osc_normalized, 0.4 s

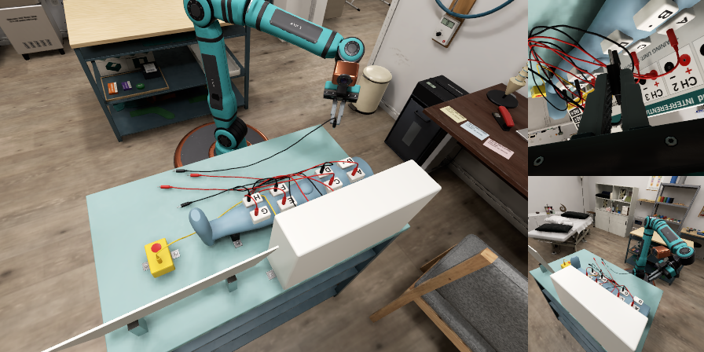R 581 31 1051, 43 -63 -64, 87 49 10, 10. Base. Camera 900 -668 1651, -40 47 -79, 69 72 7

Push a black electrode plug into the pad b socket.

[0.326, -0.113, -0.176, -0.288, -0.046, 0.132, 1.00, 0.000, 0.000, 0.000]
